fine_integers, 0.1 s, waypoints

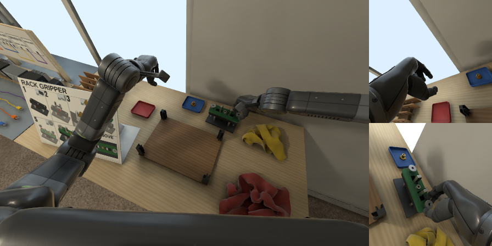R 479 -232 100, -1 -1 -100, 98 21 -1, 20, tips 16 30 124, 24 65 126, 6 64 126, -9 40 58, -21 40 52. L 522 129 257, 35 -7 -93, -93 11 -36, 13, tips 15 -27 124, 15 -66 125, 6 -44 74, -10 -40 66, -21 -39 60. Base. Head 2 55. Camera 70 1 623, 56 2 -83, 4 -100 0
47855,-23195,10039,19733,24444,-134,1977,1598,2974,12426,2404,6489,12592,640,6413,12565,-944,4008,5781,-2130,4029,5242,52195,12924,25728,-19113,21623,-4231,1322,1460,-2671,12446,1498,-6608,12516,616,-4379,7416,-987,-4015,6587,-2126,-3888,5975,0,0,0,363,9611

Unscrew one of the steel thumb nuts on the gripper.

47953,-23158,10033,25931,17751,-1,2488,1504,2642,12429,2354,6643,12530,648,6472,12521,-964,4067,5735,-2104,4002,5316,52207,12979,25704,-19158,21562,-4353,1325,1463,-2676,12447,1464,-6663,12521,601,-4393,7329,-990,-4018,6592,-2101,-3889,5985,-30,8,0,329,9553
